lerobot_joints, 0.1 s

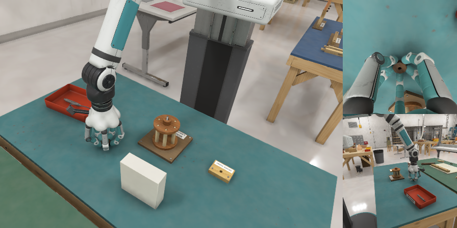R joints 10 74 76 -1 29 -160, 637 -101 16, 0 -1 -100, -87 49 0, 26, tips 0 -21 146, 20 -7 146, 12 16 146, -13 17 146, -20 -6 145. Torso joints 807. Camera 1054 316 617, -70 -32 -63, -49 87 10
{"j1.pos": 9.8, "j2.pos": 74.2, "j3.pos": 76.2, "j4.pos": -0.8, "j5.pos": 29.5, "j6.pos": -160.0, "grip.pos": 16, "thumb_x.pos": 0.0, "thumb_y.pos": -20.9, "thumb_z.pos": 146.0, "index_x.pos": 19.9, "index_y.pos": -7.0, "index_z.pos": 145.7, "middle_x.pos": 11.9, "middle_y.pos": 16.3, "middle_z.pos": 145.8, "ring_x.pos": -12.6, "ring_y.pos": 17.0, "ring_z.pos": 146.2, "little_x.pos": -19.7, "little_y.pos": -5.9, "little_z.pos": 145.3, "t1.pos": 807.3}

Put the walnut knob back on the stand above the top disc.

{"j1.pos": 10.0, "j2.pos": 73.4, "j3.pos": 76.8, "j4.pos": -0.4, "j5.pos": 29.5, "j6.pos": -160.7, "grip.pos": 7, "thumb_x.pos": 0.0, "thumb_y.pos": -13.1, "thumb_z.pos": 142.3, "index_x.pos": 10.4, "index_y.pos": -3.0, "index_z.pos": 140.7, "middle_x.pos": 5.6, "middle_y.pos": 7.9, "middle_z.pos": 140.5, "ring_x.pos": -4.5, "ring_y.pos": 6.4, "ring_z.pos": 139.4, "little_x.pos": -10.7, "little_y.pos": -3.2, "little_z.pos": 140.6, "t1.pos": 807.4}
